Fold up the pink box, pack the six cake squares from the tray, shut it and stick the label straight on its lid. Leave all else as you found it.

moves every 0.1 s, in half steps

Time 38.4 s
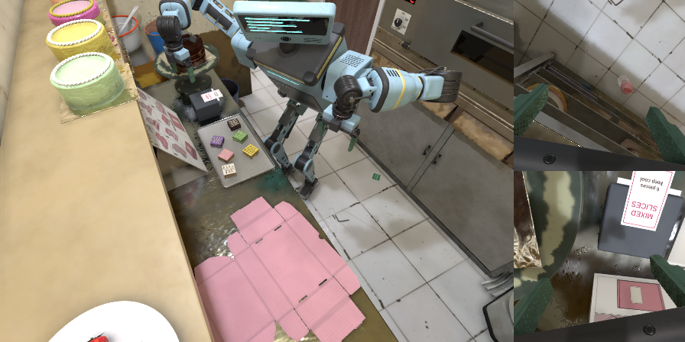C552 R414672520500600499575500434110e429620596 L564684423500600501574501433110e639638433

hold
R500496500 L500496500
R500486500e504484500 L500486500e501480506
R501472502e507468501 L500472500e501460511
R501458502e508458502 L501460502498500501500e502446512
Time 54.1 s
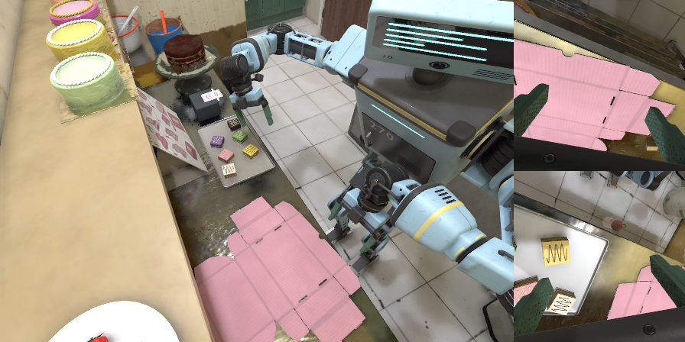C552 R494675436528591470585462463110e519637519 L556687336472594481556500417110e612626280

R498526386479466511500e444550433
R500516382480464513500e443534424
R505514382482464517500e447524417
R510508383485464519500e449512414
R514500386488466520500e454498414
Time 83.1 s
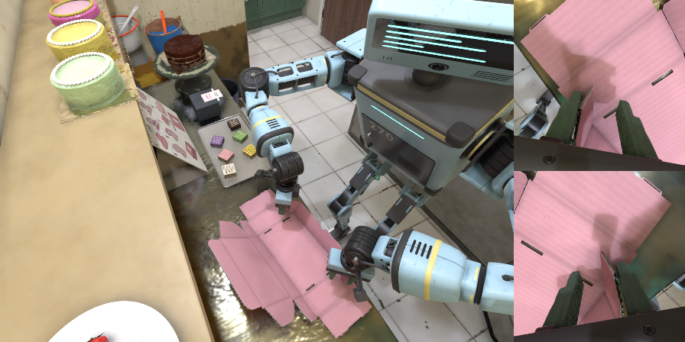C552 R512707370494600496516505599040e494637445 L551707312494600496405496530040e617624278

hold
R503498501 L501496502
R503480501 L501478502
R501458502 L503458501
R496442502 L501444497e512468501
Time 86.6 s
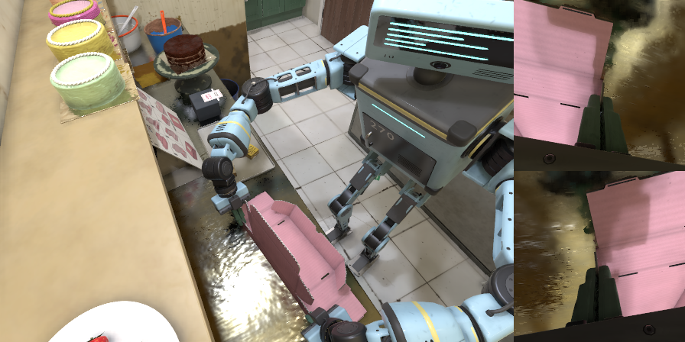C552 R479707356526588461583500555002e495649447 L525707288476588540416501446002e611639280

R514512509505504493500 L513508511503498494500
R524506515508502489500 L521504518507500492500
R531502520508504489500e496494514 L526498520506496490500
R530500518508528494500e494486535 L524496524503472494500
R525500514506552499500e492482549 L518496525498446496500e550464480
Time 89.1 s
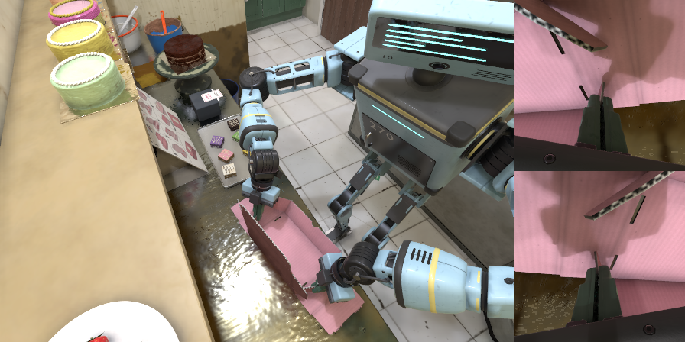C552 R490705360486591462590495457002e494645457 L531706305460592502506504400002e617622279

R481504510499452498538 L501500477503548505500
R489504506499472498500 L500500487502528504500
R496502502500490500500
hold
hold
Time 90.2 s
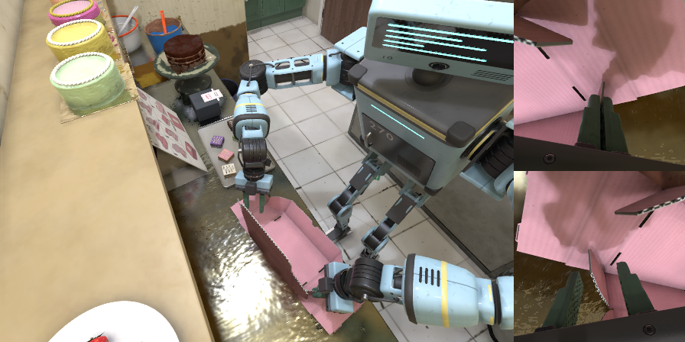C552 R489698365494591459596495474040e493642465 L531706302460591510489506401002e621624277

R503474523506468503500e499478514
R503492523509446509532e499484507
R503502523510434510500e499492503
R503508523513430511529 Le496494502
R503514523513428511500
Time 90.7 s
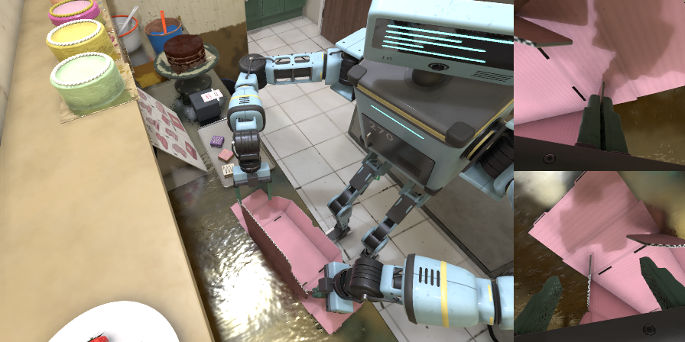C552 R490696372505594467598503521096e493638467 L531706302460591510489506401002e621624277

R503516519512434510514
R504528516508452507500
R503538510505472504500
R502554504
R504558495501498502479
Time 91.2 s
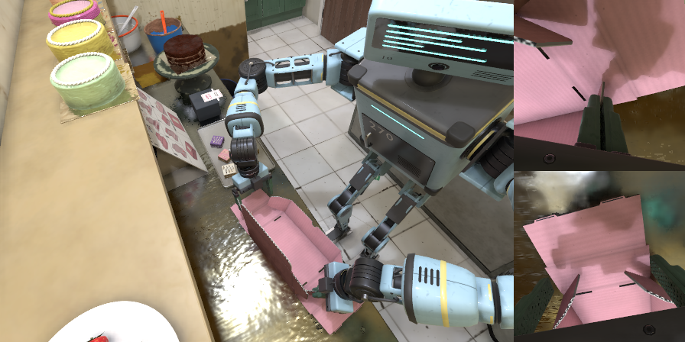C552 R491703375510596476583505556110e493642464 L531706302460591510489506401002e621623277

R510544485500500500500
R514524475500500500460
R521512466e500500466
R528506458500500500472
R533502451
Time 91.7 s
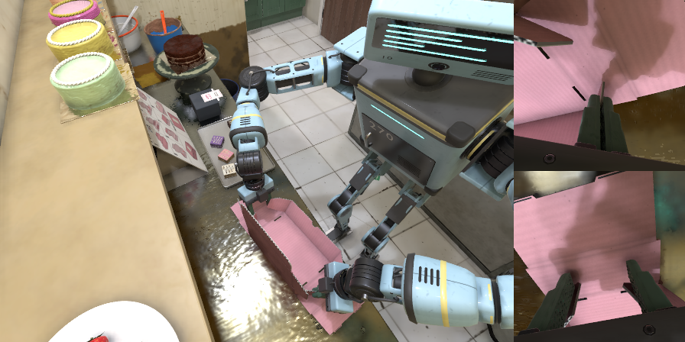C552 R495711367510597476583505556053e493644457 L531706302460591510489506401002e621623277

R537502446
R536500444500500500504
R535500447500500500528
R530500454
R525500462498500501534e507496462
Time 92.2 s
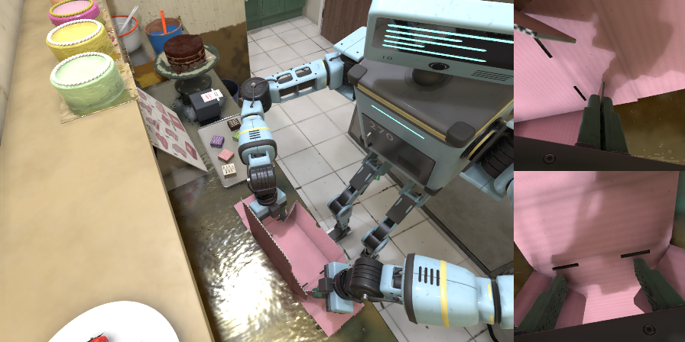C552 R504712354510597477583505556079e495646443 L531706302460591510489506401002e621623277

R520498469
R515498476
R510500488
R501500497500500500490
R494500510500500500490
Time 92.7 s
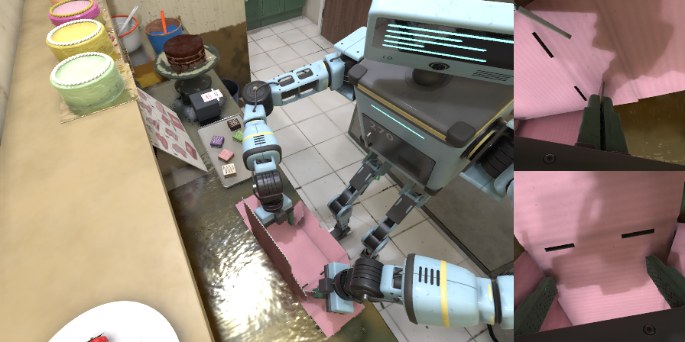C552 R507711349510597476583505556095e496646438 L531706302460591510489506401002e621623277

R486500521500500500463
R481502528
R477500533500500500460
R472500542500500500474
R466498550500500500471
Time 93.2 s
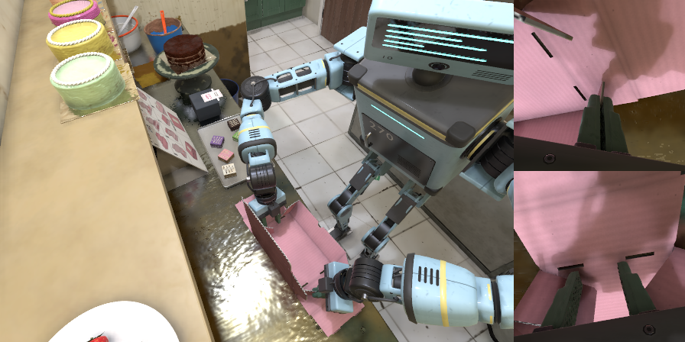C552 R502711357510597476583506556037e495646446 L531706302460591510489506401002e620623277

R463496558
R464484556e492484554
R474456536499500498503e494470540
R488430516502500499514
R502428499505500497500
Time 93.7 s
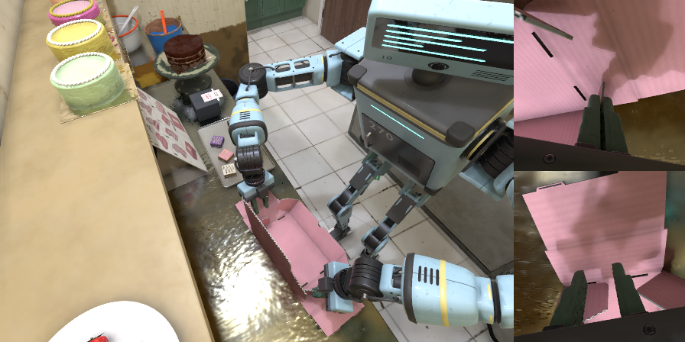C552 R495703368510597476583505556034e493640458 L531706302460591510489506401002e621623277

R512444489511500494520
R524458476517498493500
R530468471519498492515
R526478472517498493500
R517484482511500494500
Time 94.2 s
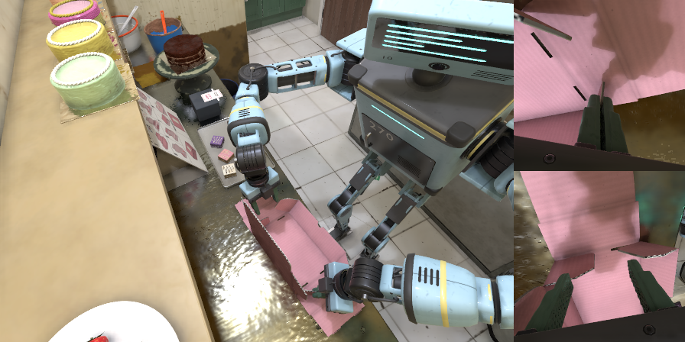C552 R501692363516598489582493557063e494635446 L531706302460591510489506401002e620623277

R510492493505500497500
R502498499
hold
hold
R508514507503490496516
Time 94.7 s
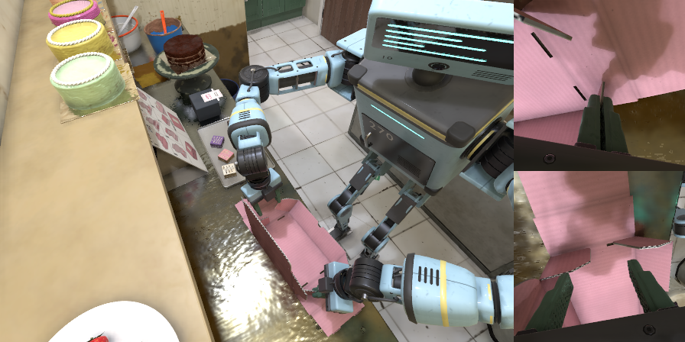C552 R502691362518598492582490557063e494635444 L531706302460591510489506401002e620623277

R516526514505480493523
R516526514506480490500
R512520510503486494500
R506516503503492496500e501502497
R503514501
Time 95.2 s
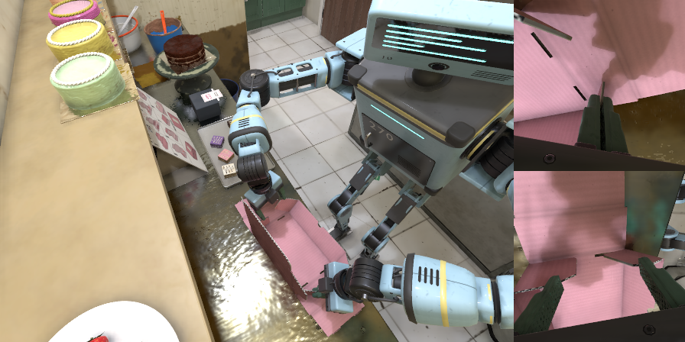C552 R505697364524597498572483567086e494638442 L531706302460591510489506401002e620623277

R500512500
R498512501498500501489
R495514498497500504500 L500498500501500502500
R493516495497500506481
R490516494493498508500
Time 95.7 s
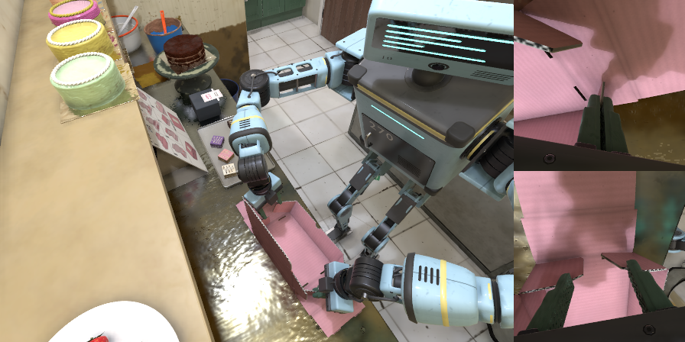C552 R504698363521598495573488568061e494638443 L531706302460591509489505401002e621623277

R490516494491498509489 L498500501
R488518490489500513500
R489518492486500516492
R487522493484500517500
R491520496487500514500
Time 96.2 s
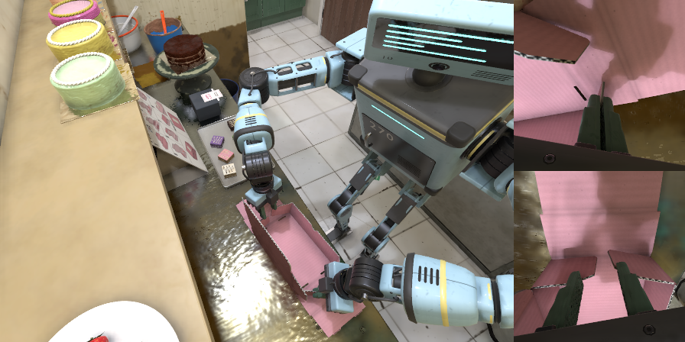C552 R501700362509598484572505569039e494639447 L531706302461592509489505401002e620623277

R493520495491500509500
hold
hold
L496500500500502504538
hold
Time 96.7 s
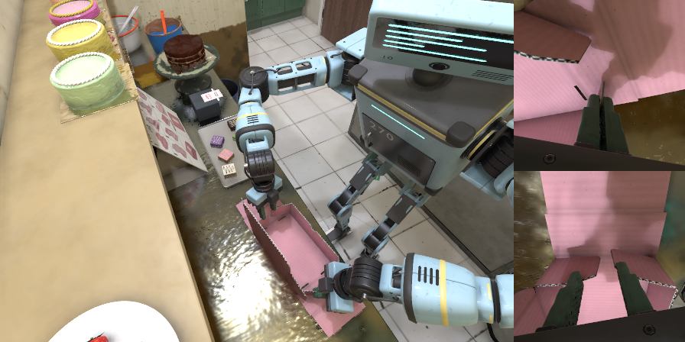C552 R500700361506598482572508569039e494639448 L531706302461592509489506401003e620623277

hold
hold
hold
hold
L501498497
L508480494500502500500
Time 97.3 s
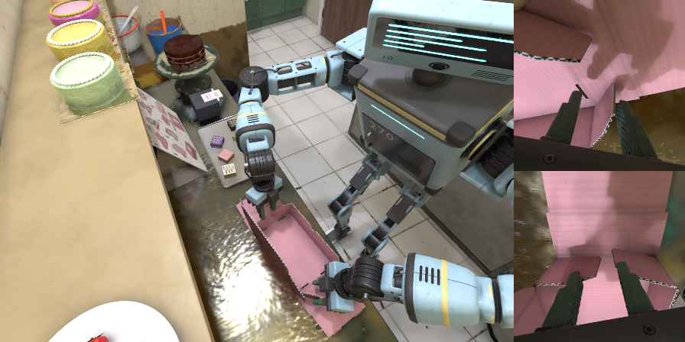C552 R500700361506598481572509569040e493639448 L531706302459591510489505401040e621623277

L515460490500504500500
L518452488500506500500
L522456486499510498520
L521472489495532496500
L519488490490552494540e514498497
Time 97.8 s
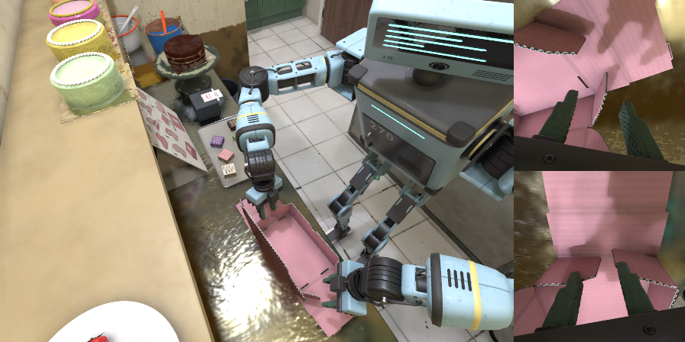C552 R500700361505598481572510569040e493639448 L537695300462591513476504403056e629620275

L520504491486564494526e502504499
L519508492483570493534e497510499
L521514493485572492500e493516499
L519518492485570492514e489510501
L513528495488552495500e488508502
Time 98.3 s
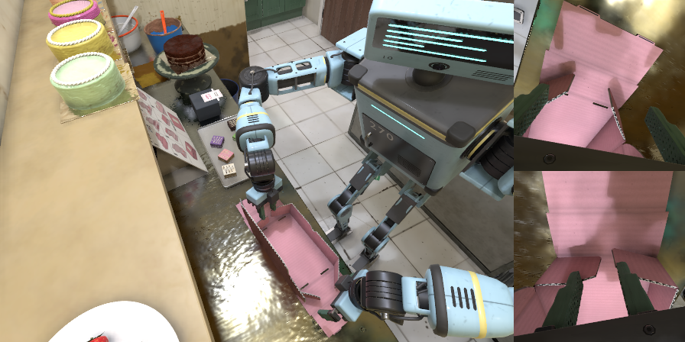C552 R500700361505598481572510569040e493639448 L543697298478595520423495436110e628622275

L507538496494532497500
L504554500496514497500
L497560504497504499479
L489548513500500500500
L481528519500500500460
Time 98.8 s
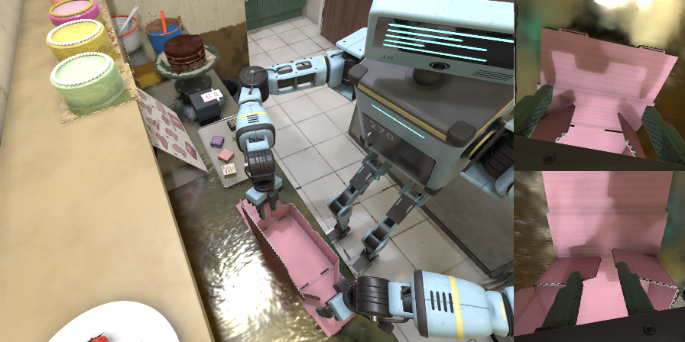C552 R500700361505598481572510569040e494639448 L543709299482596519415495448094e624628275

L475514529500500500473
L472508537500500500470e464496513
L466504547
L463502554
L462502556500498500505
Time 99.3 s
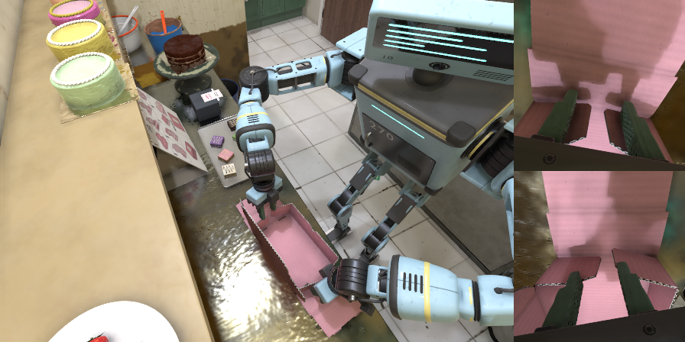C552 R500700361505598481572510569040e494639448 L536712310482597519415494448050e614628279

L463500554501500502529
L468500546e463494520
L472502537502500499537
L476500531
L482502526
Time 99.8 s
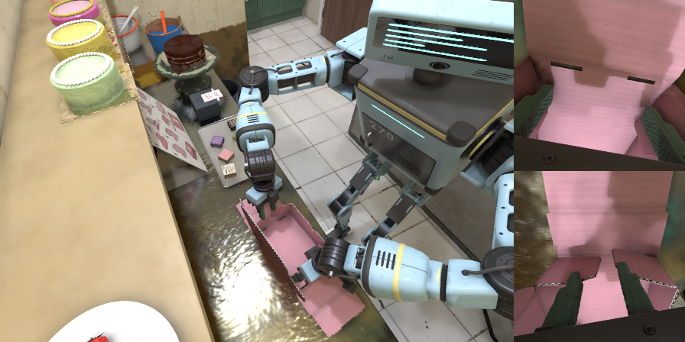C552 R500700361505598481572510569040e494639448 L529711321482596519415495448100e604628284

L490502515
L496502502500500500490
L505502488500500500490
L511502478500500500490
L516502471500500500490
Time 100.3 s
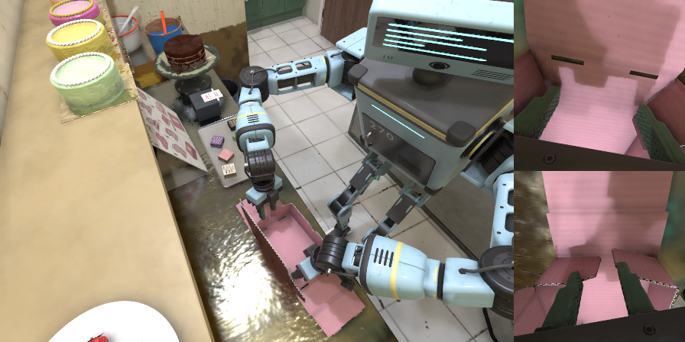C552 R500700361505598481572510569040e494639448 L529711322482596519415495448085e605628284

L519502467500500500490
L523502458500500500460
L529500448500500500490e542492480
L536498440500500500490
L536490440500500500460
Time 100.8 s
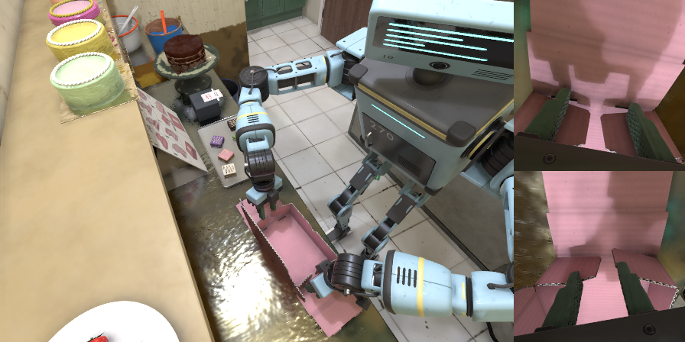C552 R500700361505598481572510569040e494639448 L536711310481596519415494448064e614628279

L527462456
L512432476500498500477
L503432494501490502500e527464495
L502450504504480507500e525470496
L501464511508462514500e539474493
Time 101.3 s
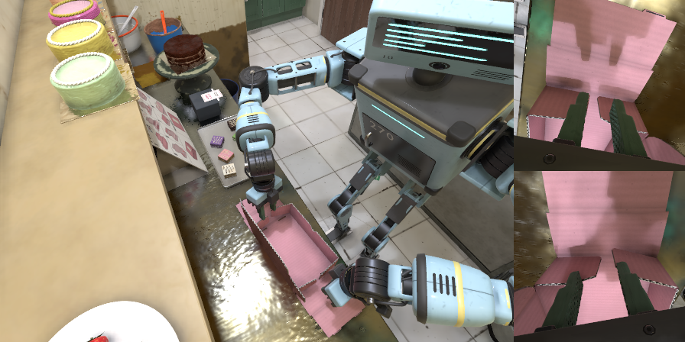C552 R500700361505598481572510569040e494639448 L540697305477596519419492442026e624622276

L500472513509444520503
L498478517510438524500
Re500510496 L500482521512440523500e540510490
Re500508496 L499482519512438523500e536538487
L499486514510436524504e530558488
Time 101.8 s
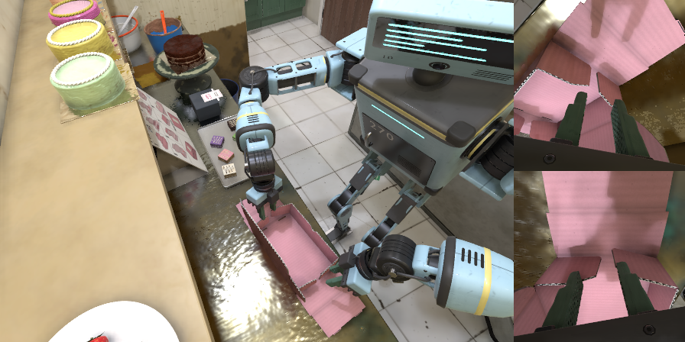C552 R500700361505598481572510569040e493639448 L541691309451587507463487408029e635622274

L491490509509436525500e508554494
L484498508509436525500
L478506510509434525500
L469506505508432528500
L468514504507436526500
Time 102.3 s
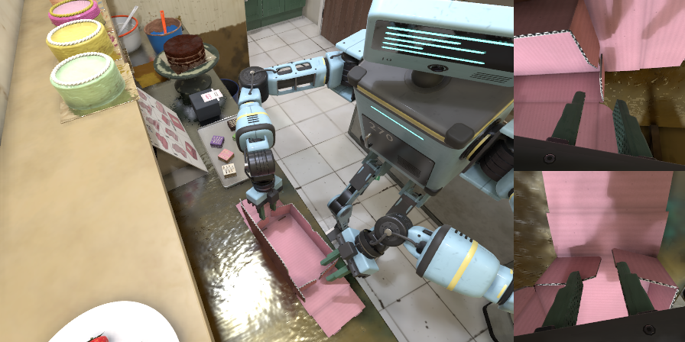C552 R500700361505598481572510569040e493639448 L537690312436574478525493403033e629635274

L471516502506442524500
L479512500502460517500e451528519
hold
hold
hold
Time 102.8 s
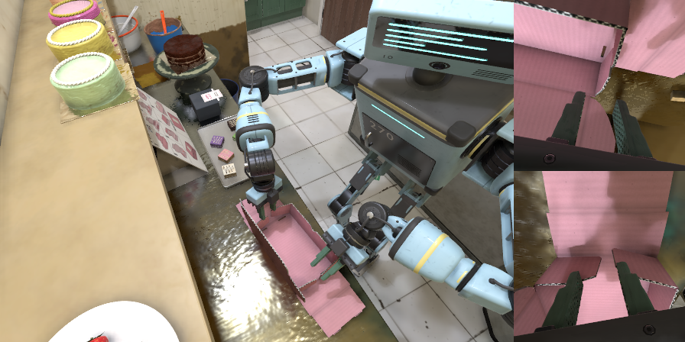C552 R500700361505598481572510569040e494638448 L533692312436566461552500415033e619642277

hold
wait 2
L496502497
hold
hold
R501522502504502498493 L494522497
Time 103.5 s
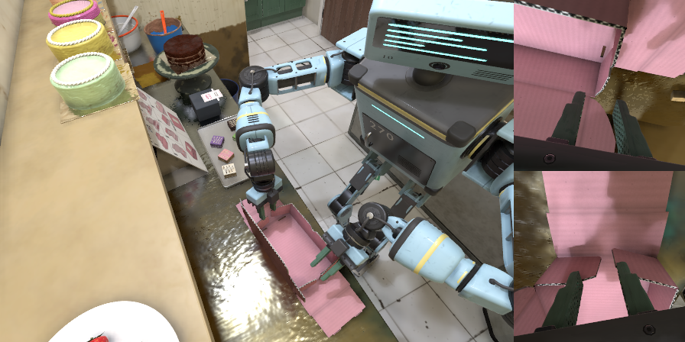C552 R500700361505598481572510569040e494638448 L533692312436566461552500415033e619642277

R501524502 L489540492
L486552491502498499500
L487554493e490524507
L490548494
L493538495
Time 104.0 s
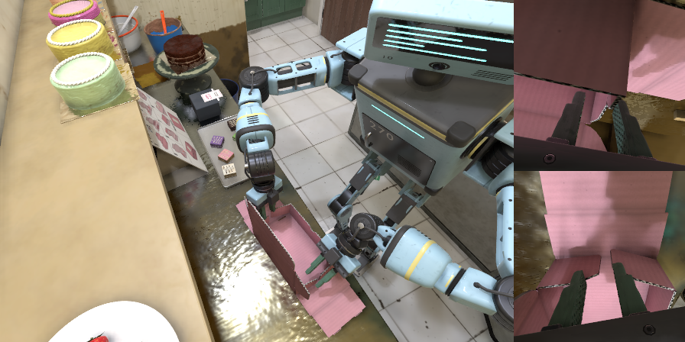C552 R500701361506598481572509569032e494639448 L530703311437567461553500415033e618648279

L496532497
L497528499500500500483
L497518499
L497508499500500500475
hold
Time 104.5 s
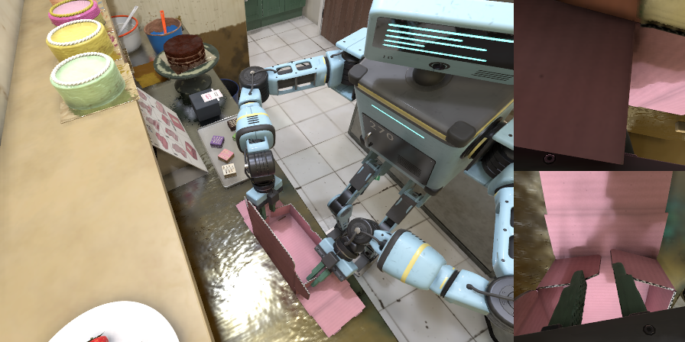C552 R500701361506598481572509569032e494639448 L529709310437567461553501415009e617651280

hold
L499504498
R500514500
R500496500
R501474502502504499497
R504462507497514499497
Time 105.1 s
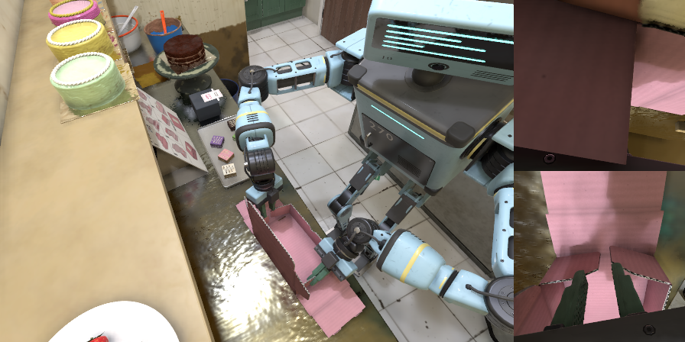C552 R500699361506598482573508568029e493638448 L529709310437567461553500415002e617651280

R508464519493528499492
R510478531488548499500e495486555
R513486541484562500491e497490567
R516492548482570500500e500498568
R516492548481572499494e503502564 L500502500
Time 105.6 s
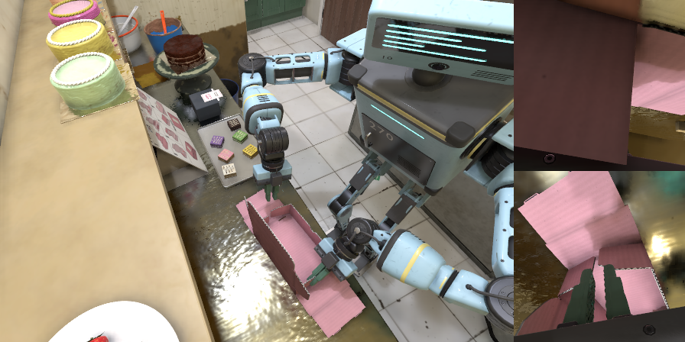C552 R504692372492595469597515521005e493635463 L529709310437567461553501415002e617651280

R516494548483572498500 L501494497505500502500
R515496549483574498495 L501484497510500506500
R516506548482574500500 L501476497514500509500
R517516550482572500500 L501478497514500509500e524486490
R518526547481572499500 L501486497
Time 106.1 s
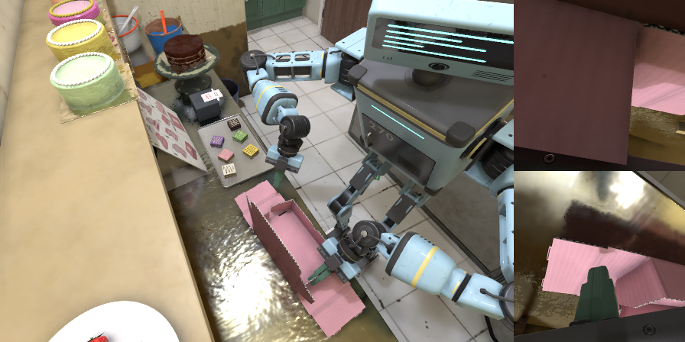C552 R508693383472589465591513460000e494639474 L529705310433567467553510416002e622649278

R518536547481572499500
R518542547484572500500e503544494
R517540545484570500500e504544486 L500500500501500502500
R512540535484558504500e506548486
R506544524484544508500e509550486
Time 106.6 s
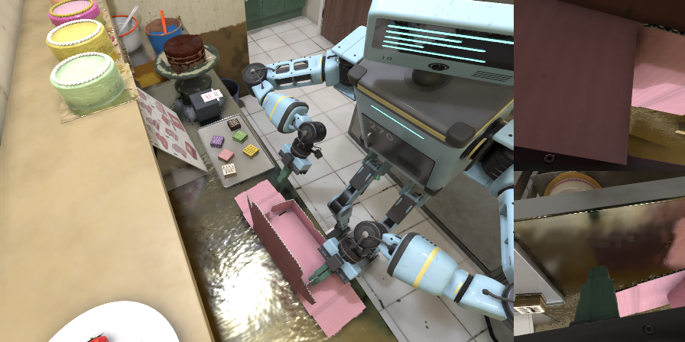C552 R512704396450583475546501411000e496651473 L529705309433566467553512416002e622649277

R495548507486524516500e509544486
R486548496490508519500
R488530495494500514500
hold
R500500500
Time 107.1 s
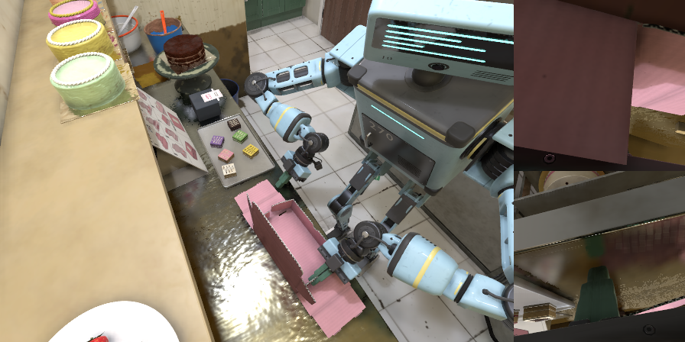C552 R510712395440575473540500408000e498659471 L529705309433566467553512416002e622649277

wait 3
L501500502
hold
L501500502
hold
hold
R481502490499500503500
R464502479497500506500
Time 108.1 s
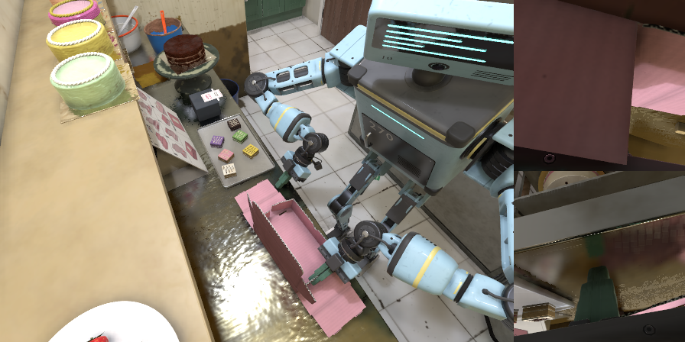C552 R509712395439575473540500409000e497659471 L529705310433566467553512416002e622649277

R458502472496500509500
R463500477498500508500 L500502500500500500500
R479490482497500504500e495490491 L501510502494502497500
R496478488496500500500e494486494 L499518503489502492500
R511470483485500485500e497484511 L497520504486500491500
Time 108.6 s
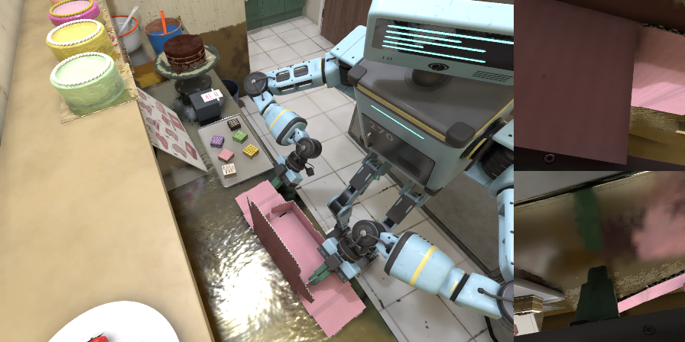C552 R501710389436571471540499408000e497657470 L529707310434567465552507415002e620650278

R515464474476500472500e499480528 L500518504489500492500
R519456467474498468500 L502512504493502495500
R525452462480496472500
R527454456485496476500
R526458452490494481500 L500504500
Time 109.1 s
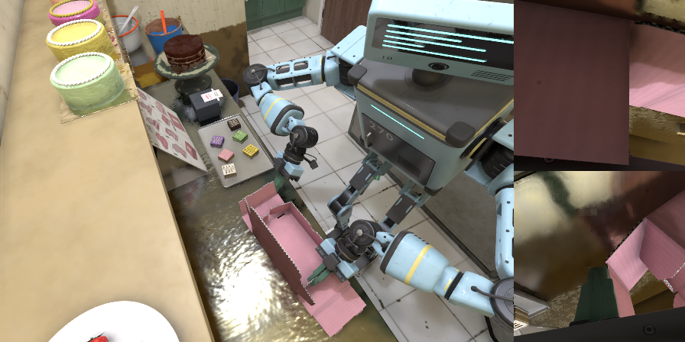C552 R506700382454578458537474411000e496652474 L529709310435567464552503414004e619650279

R532462445491494482500
R531468447491494487500e492488459
R504494491499498498500
R485518531506500508500
R472536554513502516500
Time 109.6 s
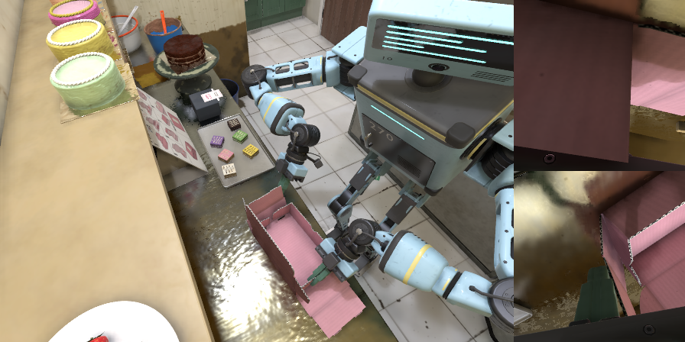C552 R509696377459580456538470412000e495650470 L529709310436566462552502415003e618651279

R467544561517500518500
R469542564526494518500
R471532565531488515500e504486534
R478516557527482508500e505472538
R484502547522480499500
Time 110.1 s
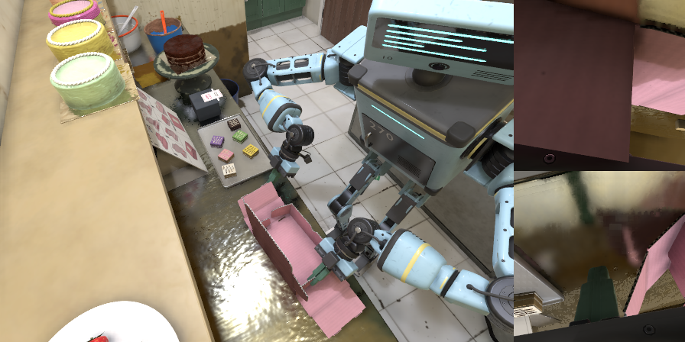C552 R501704393451581469548495412000e497649480 L529709310436566461553500415002e617650280

R493498529
R498498510504496498500
hold
hold
R484496483504500495500
